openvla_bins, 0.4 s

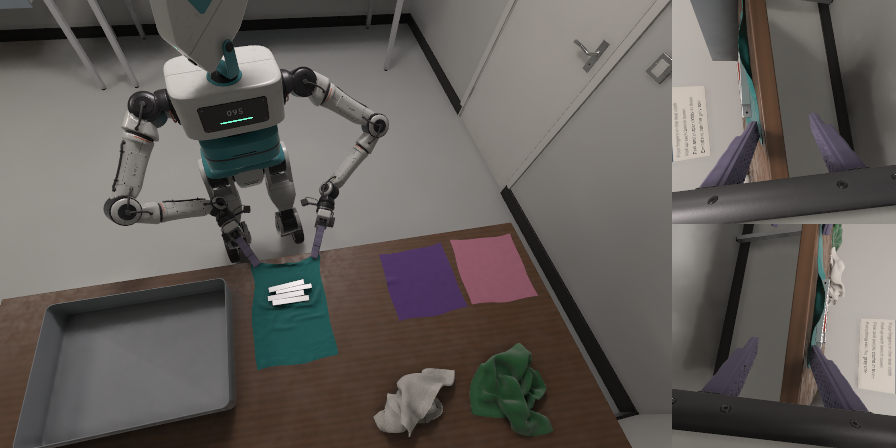R -286 145 1192, 58 81 -8, 12 -19 -97, 71. L -81 118 1223, -21 95 -22, -13 19 97, 71. Base. Camera 1888, 6 -51 -86

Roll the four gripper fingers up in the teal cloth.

126 116 135 128 128 128 140 124 115 136 128 128 128 140 128 128 128
